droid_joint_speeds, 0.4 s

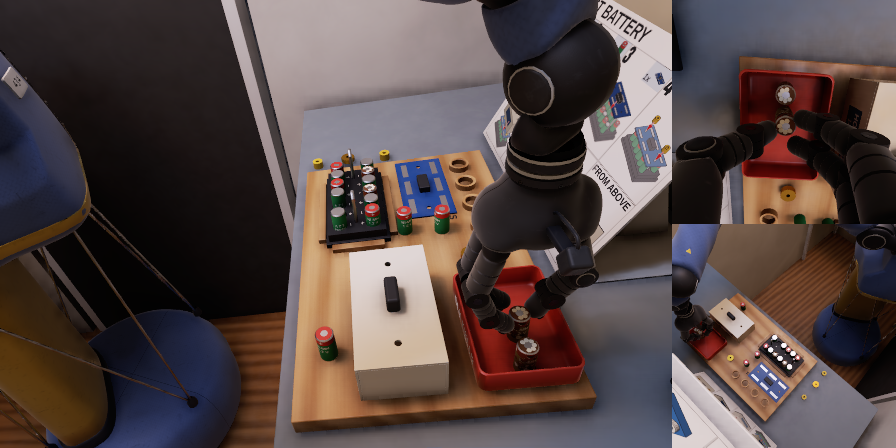R joints -13 118 -8 93 -66 26 -51, 574 -824 95, 0 0 -100, -87 49 0, 13, tips 0 -19 176, 15 19 178, -15 15 176. Torso joints 539. Base. Camera 286 -1038 515, 30 71 -64, 86 -50 -15

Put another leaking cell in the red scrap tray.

[-0.03, -0.05, 0.02, 0.01, 0.01, -0.06, 0.01, 0.93, 0.000, -0.006, 0.003, 0.000, 0.010, 0.005, 0.000, 0.000, 0.000, -0.002, 0.000, 0.000, 0.000]
